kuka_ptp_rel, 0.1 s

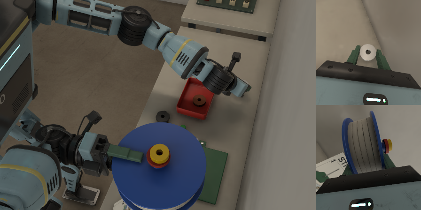R joints 123 31 -118 131 -3 -95 -157, 537 -104 346, 100 6 0, 0 -1 100, 62. L joints 88 24 -82 42 30 -71 94, 701 421 62, 34 62 -71, 87 -49 0, 47. Torso joints 458. Base. Camera 717 -393 1020, -23 54 -81, 95 32 -5

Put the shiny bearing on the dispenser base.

R: GRIP(21.8)
L: PTP_REL {A1 0.25, A2 2.62, A3 0.05, A4 6.97, A5 -0.28, A6 -1.46, A7 -0.68}
L: GRIP(37.0)
